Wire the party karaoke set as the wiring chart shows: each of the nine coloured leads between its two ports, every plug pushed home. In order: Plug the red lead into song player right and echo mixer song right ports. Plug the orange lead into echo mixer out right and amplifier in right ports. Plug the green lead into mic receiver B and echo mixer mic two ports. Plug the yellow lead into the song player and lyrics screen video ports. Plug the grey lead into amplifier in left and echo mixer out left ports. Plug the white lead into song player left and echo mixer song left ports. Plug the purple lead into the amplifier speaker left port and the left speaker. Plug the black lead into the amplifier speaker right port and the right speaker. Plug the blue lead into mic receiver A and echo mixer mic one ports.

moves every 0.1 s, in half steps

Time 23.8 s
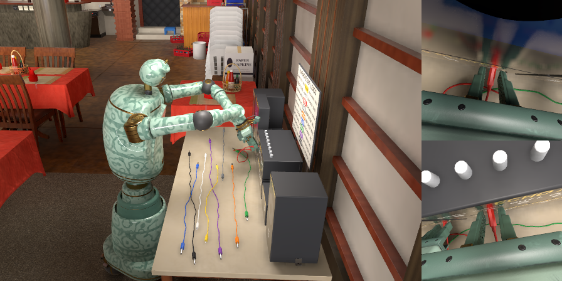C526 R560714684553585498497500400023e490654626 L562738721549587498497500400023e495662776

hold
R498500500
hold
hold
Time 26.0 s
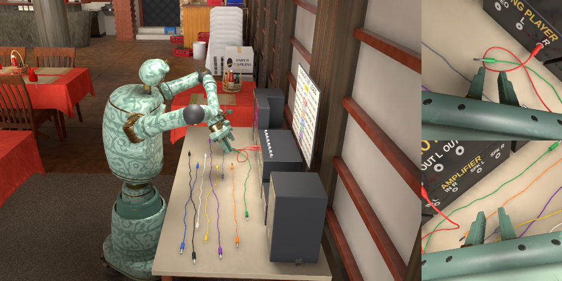C526 R523713661549583472450500414023e482642611 L528728735546585526550499414023e489647783

R433526422498542498500 L425510540504460498500
R434524424498540500500 L427508538504460498500
R440524431496536500500 L432510532502462498500
R454530446496530500500 L447518526502470498500
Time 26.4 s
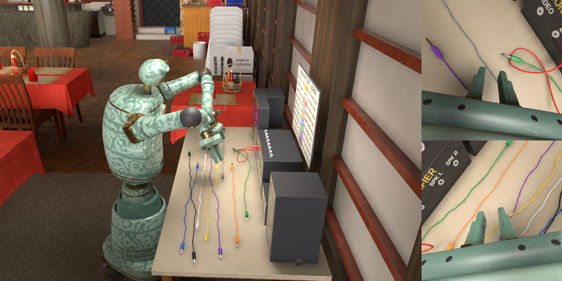C526 R510718646541581459428500430023e480642605 L514730742539583539571499430023e489646783

R468532464498522500500 L464524518502478500500
R484522482 L481518510502488500500
hold
L498500500
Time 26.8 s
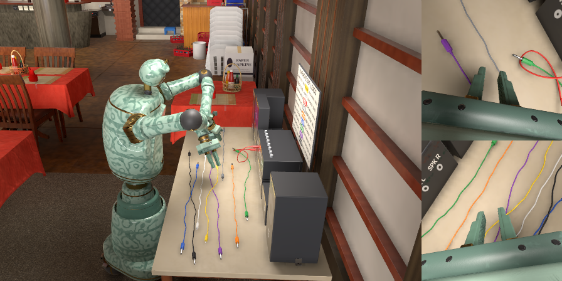C526 R507722643538581456424500435023e480644603 L511733744537583543576500435023e490648782

hold
hold
hold
B500498500
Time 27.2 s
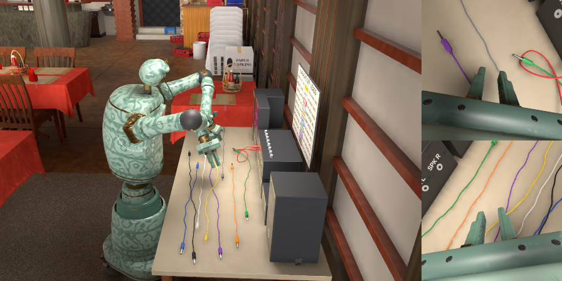C526 R507722643538581456424500435023e480644603 L511733744536583543576500435023e490648782

B500491500
B500480500
B500469500
B500459499
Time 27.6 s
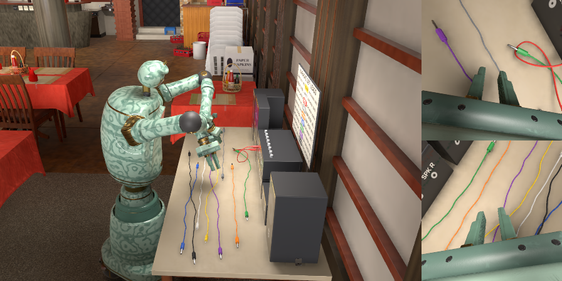C526 R507722633538581456424500435023e480644596 L511733734536583542576500435023e489648774

R498500498 B500451499
B500445500
B500441500
B500437500
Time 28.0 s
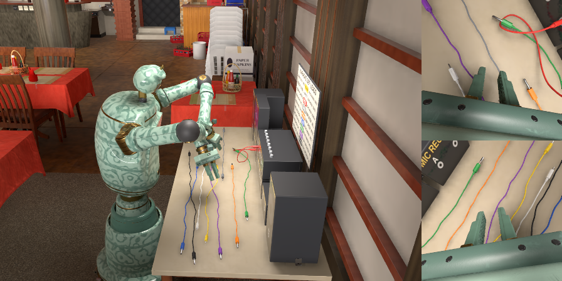C526 R506722610538581456424500435023e479644574 L510733711537583542576500435023e489648752

B500438499
B500439499
B501444499
B501449500
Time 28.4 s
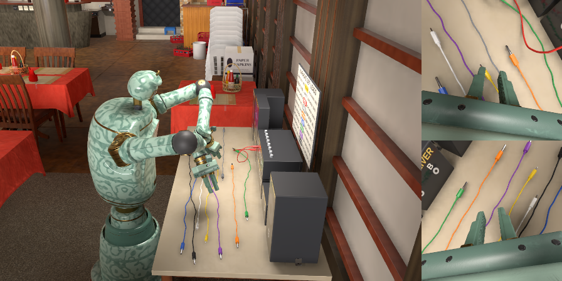C526 R505722585538581456424500435023e478644549 L509733686537583543576500435023e488648727

B500457500
B500466500
B500477500
B500489500
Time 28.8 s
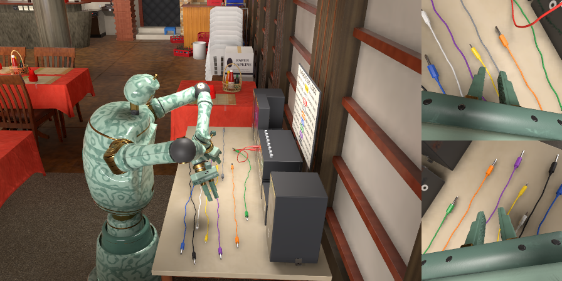C526 R504722573538581456424500435023e477644534 L509733673537583543576500435023e487648712

hold
hold
hold
hold
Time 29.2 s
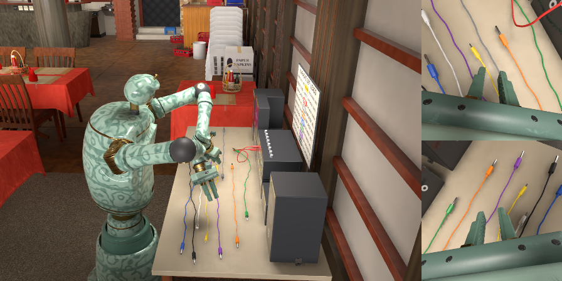C526 R504722573538581456424500435023e477644533 L509733673537583542576500435023e487648712

R508504485500508500500 L501500506500492500500
R519508472498516500500 L504500515502484498500
R529514457498524500500 L508500521502476498500
R534518448498528498500 L511500525502470498500
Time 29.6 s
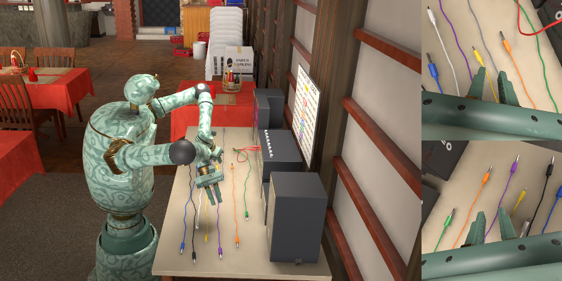C526 R509725566532581451416500446023e477646532 L510733677532582548584500445023e487649712

R537520442498530498500 L511502529502466498500
R539520440498532498500 L511502529504464498500
R539520438498532500500 L511500529504464498500
R542520436498534498500 L513500530504464498500
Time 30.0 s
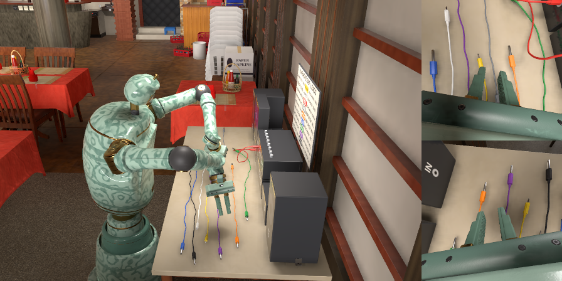C526 R517729554520580444406499466023e476650529 L513734683519581556595500468023e488651712

R539520438496532498500 L511500529504466498500
R539518442496532498500 L511502527504466500500
R536520446498530500500 L513504526502466500500
R532522451498528500500 L518510522502468498500
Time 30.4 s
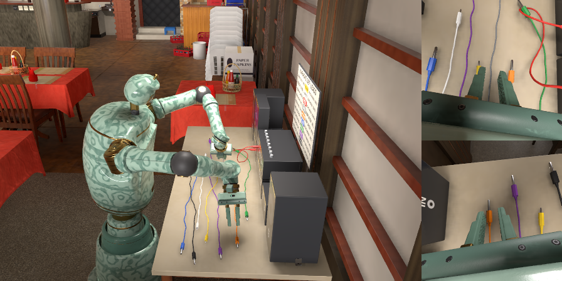C526 R525734542506580440401499489023e478655528 L515735688504580560600500493023e488653712

R520530466498520500500 L522518515502476498500
R512534481498514498500 L523526509502482500500
R505522493 L516518504
L506506501
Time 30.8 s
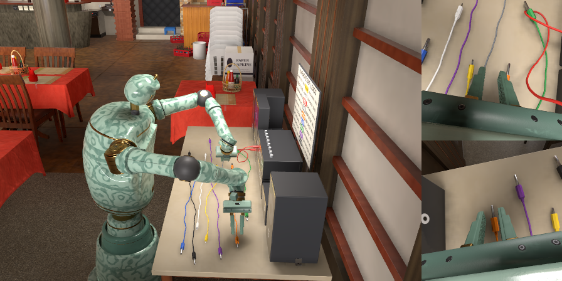C526 R528739538501579439400500498023e480661530 L520739690497579561600501504023e490657710

L500498500500500498500
L498498500
hold
R500500500
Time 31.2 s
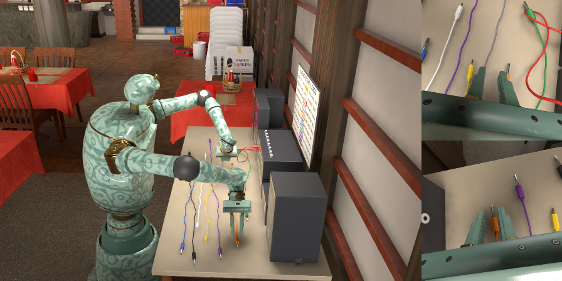C526 R528739538502579439400500498023e479661530 L519739690498579561600500504023e490657710

hold
L498498498
L498498498
L498498498
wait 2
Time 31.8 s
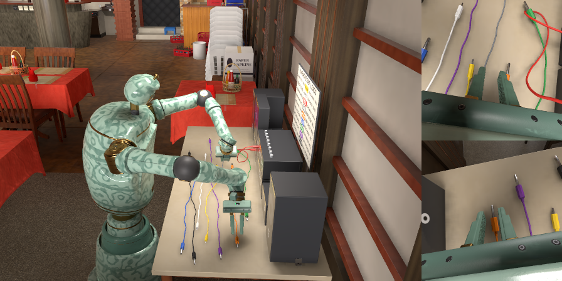C526 R528739538502579439400500498023e480661530 L519739689498579561600500504023e490657710

R501516512500504500500 L504510500500506500500
R502532520500510500500 L510522501500510500500
R502544520 L512534501
R501544512500504500500 L510534501
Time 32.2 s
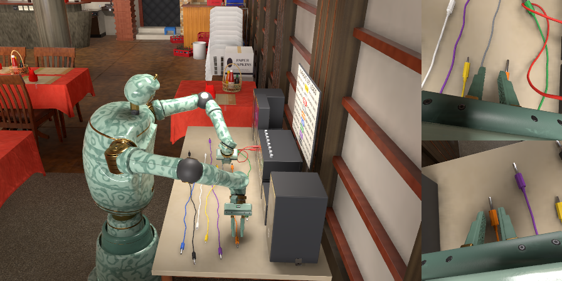C526 R528746541498579439400500502023e482665534 L521744690500579562600500500023e491660709

R499538506500502500500 L516524500
R500526502 L524508501
R500514500 L530502501500502500500
L528502501
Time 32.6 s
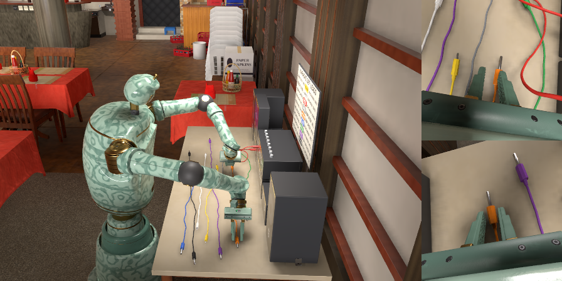C526 R529750542498579438400500503023e483669535 L526746690500579562600500499023e492663706

R498504500 L522510503
L516518502
L508522501
L502522498
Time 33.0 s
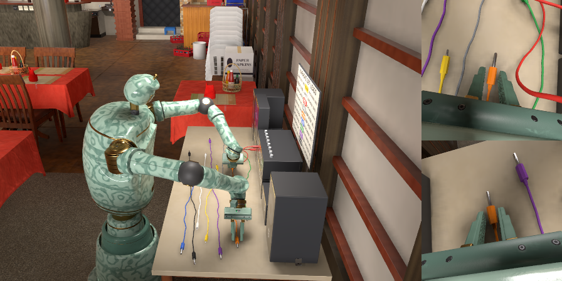C526 R529750542498579438400500503023e483669535 L529750690500579562600500499023e493666705

L500512500
L500504500
hold
R498504500500500500476 L500502500500500500477
hold
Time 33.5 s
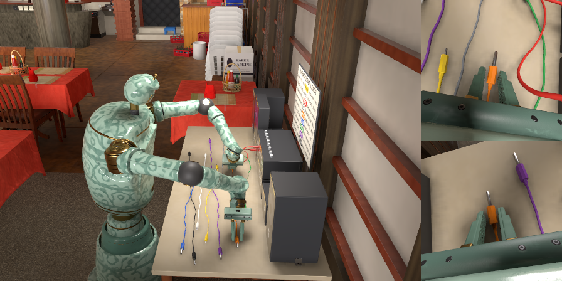C526 R529750542499579438400501503018e483669535 L529751690501579562600500499021e493667704

R498504500
R498504500502500502500
hold
hold
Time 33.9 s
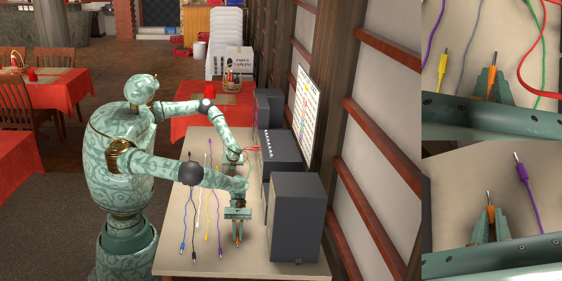C526 R529750542498579438400501503013e483669535 L529751690501578562600500499013e493667704

R498480502500496500500 L502492500498508500500
R501456508500492500500e493470489 L502480500498516500500
R507436529500484496500e495458495 L502466500500526498500
R508436551501476494500e499458508 L502462496500532498500
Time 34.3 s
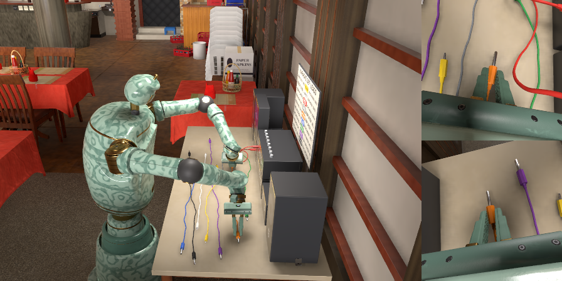C526 R529743544503579439400502497013e482664534 L530747690508579561599499488013e492663706

R514446574501468492500e504462521 L507464495500534498500
R516460588501466490500 L509470493500536500500e489476523
R517468595503464490500 L507478491500536500500e489482523
R515468596503464490500 L507482489498536498500e490482521
